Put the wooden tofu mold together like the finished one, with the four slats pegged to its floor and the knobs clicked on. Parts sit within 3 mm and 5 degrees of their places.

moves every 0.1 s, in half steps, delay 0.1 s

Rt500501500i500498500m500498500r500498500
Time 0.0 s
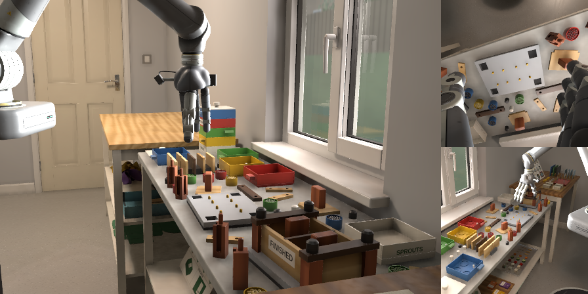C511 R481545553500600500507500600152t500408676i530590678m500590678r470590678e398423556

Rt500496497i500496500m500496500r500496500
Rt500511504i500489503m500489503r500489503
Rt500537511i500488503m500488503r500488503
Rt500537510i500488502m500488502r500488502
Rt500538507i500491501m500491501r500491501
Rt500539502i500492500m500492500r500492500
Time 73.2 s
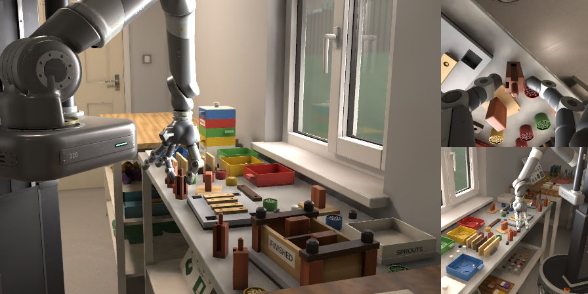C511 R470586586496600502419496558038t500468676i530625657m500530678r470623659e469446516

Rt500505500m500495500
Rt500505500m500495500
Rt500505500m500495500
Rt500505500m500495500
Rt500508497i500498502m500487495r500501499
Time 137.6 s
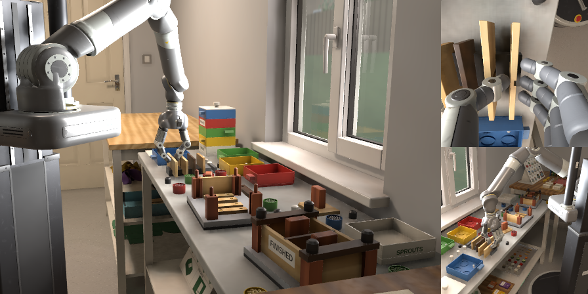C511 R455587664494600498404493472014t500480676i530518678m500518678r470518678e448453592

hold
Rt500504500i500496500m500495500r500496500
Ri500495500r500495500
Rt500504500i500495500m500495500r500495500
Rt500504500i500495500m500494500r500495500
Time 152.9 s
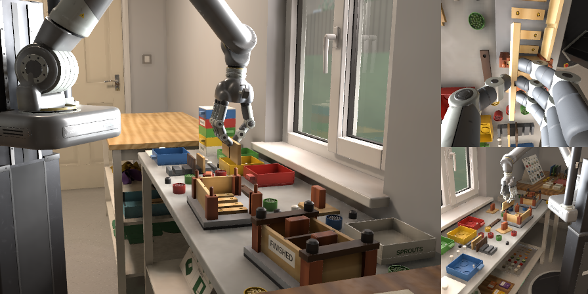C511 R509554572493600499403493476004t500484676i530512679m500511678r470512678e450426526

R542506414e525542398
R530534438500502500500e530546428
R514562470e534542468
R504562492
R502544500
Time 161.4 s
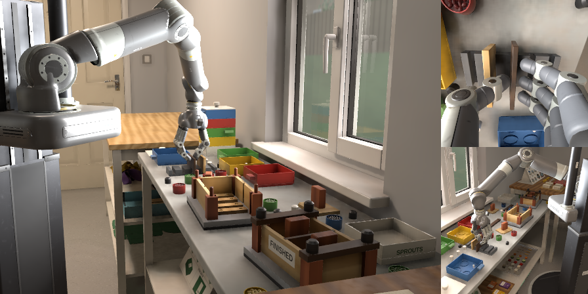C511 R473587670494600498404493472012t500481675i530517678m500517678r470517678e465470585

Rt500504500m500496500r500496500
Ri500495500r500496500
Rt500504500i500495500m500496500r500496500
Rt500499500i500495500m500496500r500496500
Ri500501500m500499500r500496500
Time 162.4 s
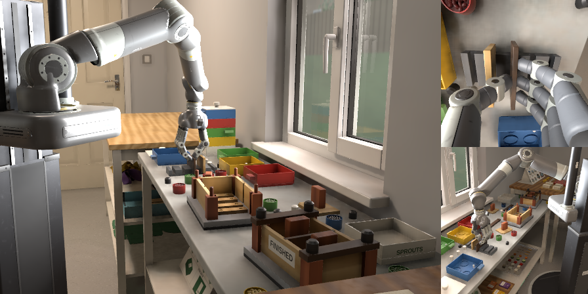C511 R473587670494600498404493472003t500486675i530512678m500512678r470512678e465470585

Ri500492497
Rm500493497
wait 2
R500480500
R500456498
R500430492
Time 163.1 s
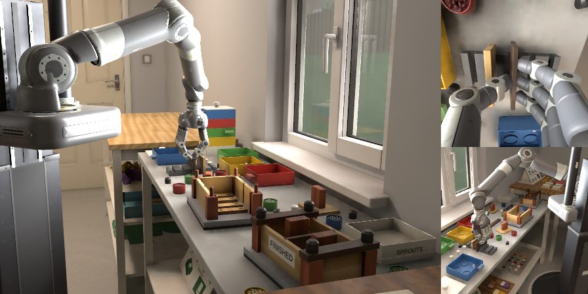C511 R473585670494600498404493472003t500485675i530511678m500512678r470512678e464469585

R504416478500502500500
R512426450500516500500
R516446422498534500500
R520470404498540502500
R521484398500542502500
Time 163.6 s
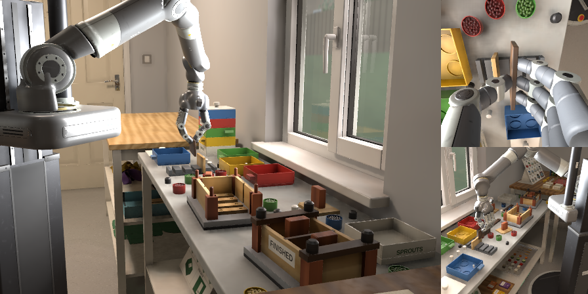C511 R475567659494600499401494484003t500485675i530511678m500512678r470512678e463453573

R523490394500542502500
R523488394498540502500e496456420
R525488394498540502500
R527490394498542502500
R527490394498542500500
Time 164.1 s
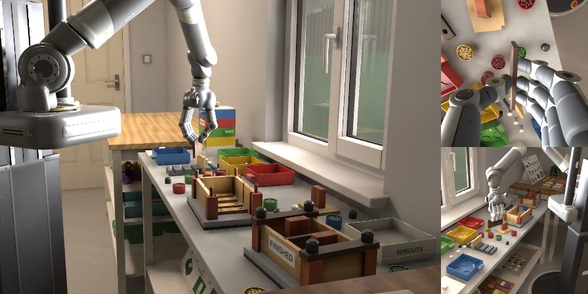C511 R482563631493600502403493523003t500485675i530511678m500512678r470512678e462439551

R525490396498540500500
R525488396500540502500
R527488396500540502500
R529490394498540502500
R527490396498540502500
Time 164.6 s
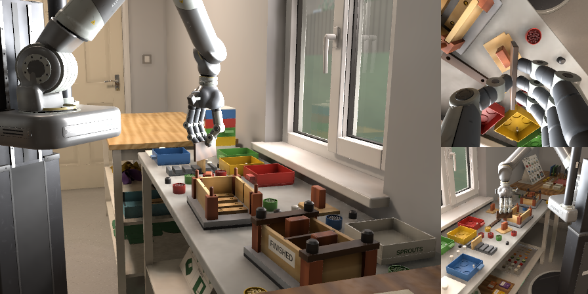C511 R489560602494600505419492559003t500485675i530511678m500512678r470512678e454429533

R529490396500540500500
R529490394500542500500
R529490394498542502500
R531490396498540502500
R531492400500544500500
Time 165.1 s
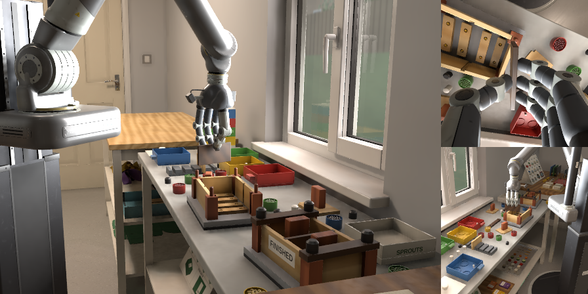C511 R497558573495600507449492585003t500485675i530511678m500512678r470512678e445423520

R528498406500548500500
R520522428500532500500
R514544450
R506546476
R502534492
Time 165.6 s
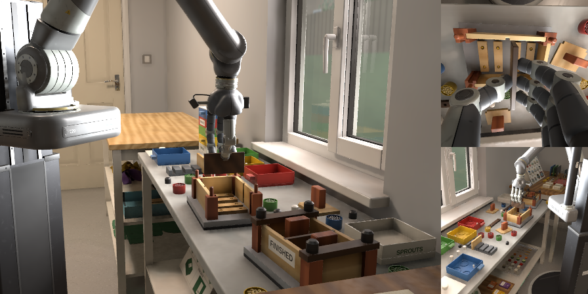C511 R503562551497600508477491597003t500485675i530511678m500512678r470512678e443423512

R498518500
hold
hold
hold
R500502500
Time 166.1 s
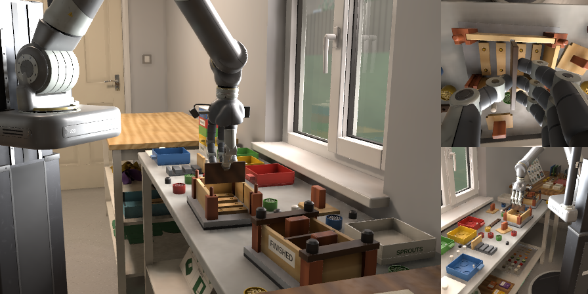C511 R503566550497600508477492597003t500485675i530511678m500512678r470512678e446425511

R500506500
R500508500
R500506500r500492496
R500506500
R500508500
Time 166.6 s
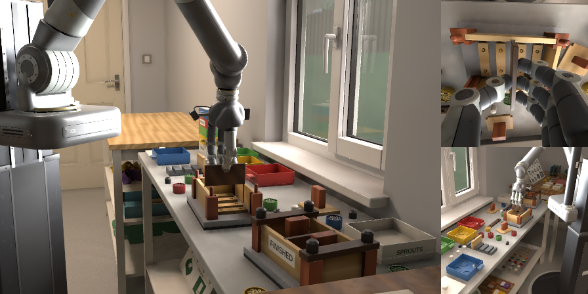C511 R503568550497600508477492597003t500485675i530511678m500512678r470512677e447426511

hold
hold
hold
R498514500
R500528500
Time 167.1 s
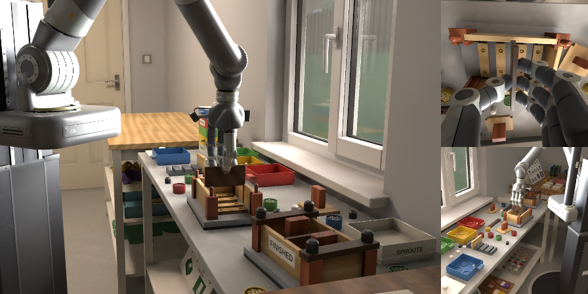C511 R503569550497600508477492597003t500485675i530511678m500512678r470512677e448427511

R500536500
R500536500
R498536500
R500534500
R500528498
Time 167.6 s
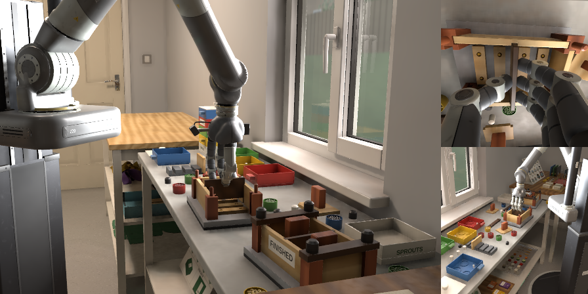C511 R503579550497600508476492597003t500485675i530511678m500512678r470512677e454431512

R500520500
R500510500
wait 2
Rt500507498i500496499m500497499r500496499
Rt500501500i500499500m500499500r500499500
Rt500498500i500501500m500501500r500501500
R500500500t500497500i500503500m500503500r500503500
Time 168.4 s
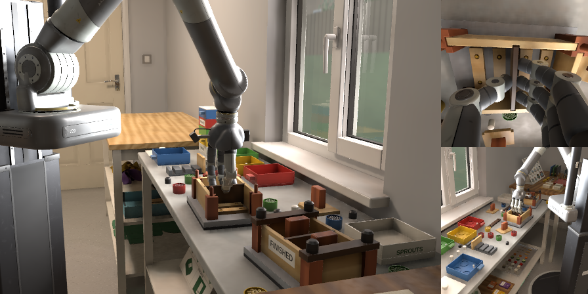C511 R503583550497600508477492597004t500485676i530512678m500512678r470512678e457434512

hold
hold
Ri500503500m500502500
R500496500t500498500i500503500m500503500r500502500
R500480500i500503500r500503500
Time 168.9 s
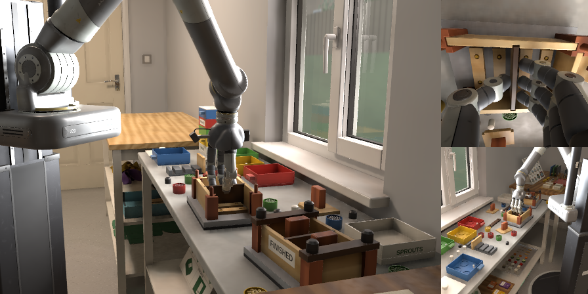C511 R503583550497600508477492597010t500482676i530516678m500516678r470515678e457434512

R498458502t500498500
R494438518
R492430544500504500500
R490454574500524502500
R487484600500542502500
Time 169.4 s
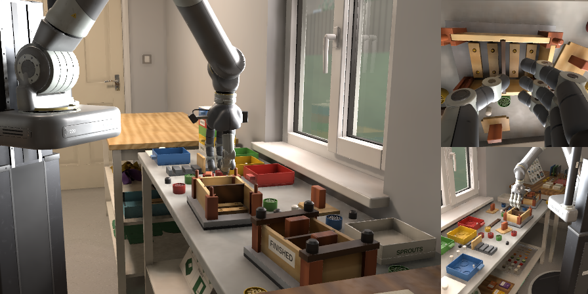C511 R502569557498600508480492598014t500480676i530518678m500518678r470518678e449427514

R487500612500544500500
R485502612498542500500
R483502612500540500500
R481504612500540500500
R481504612500540500500
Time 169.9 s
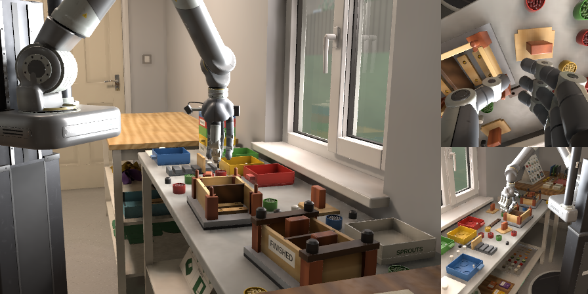C511 R498569587500600507521493598014t500480676i530518678m500518678r470518678e450426533

R483502610500538498500
R483502610500538498500
R481502610500540500500
R479502610500540500500
R479502608500540498500
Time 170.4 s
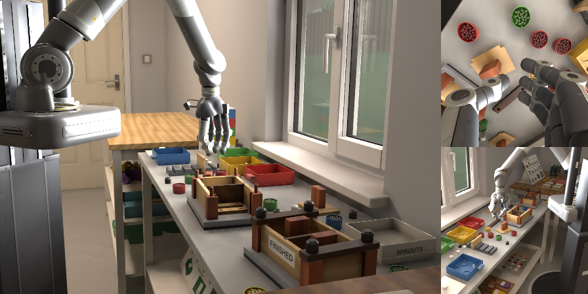C511 R493570618503600506555494583014t500480676i530518678m500518678r470518678e450430555

R479502608500538498500
R479502608500538500500
R481504606502540500500
R479504606502540498500
R477502606500538498500
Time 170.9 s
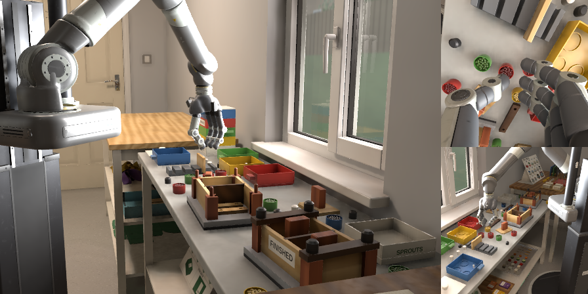C511 R488571647505600504582494557014t500480676i530518678m500518678r470518678e447438577

R477504606500538500500
R482518592500534500500
R486534572502528500500
R490542542502516498500
R496538516
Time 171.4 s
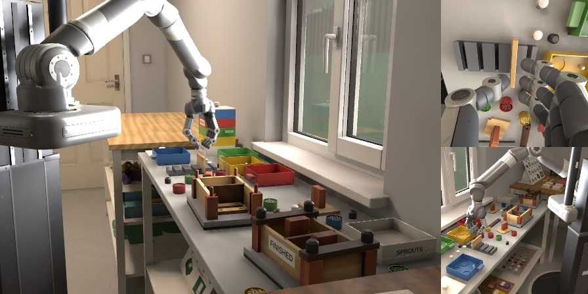C511 R483576672505600501596495528014t500480676i530518678m500518678r470518678e442452596

R500522502
hold
hold
hold
R500514498
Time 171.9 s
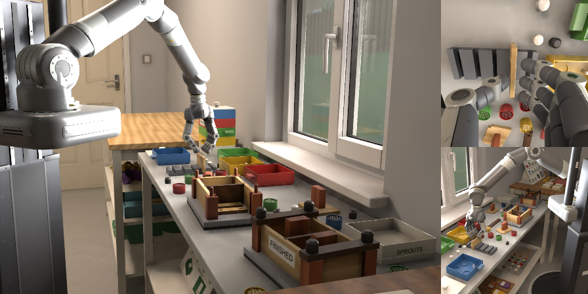C511 R483580673506600502596494528014t500480676i530518678m500518678r470518678e442456598

R500528498500498502500
R500532500
R502524500
R500512500
hold
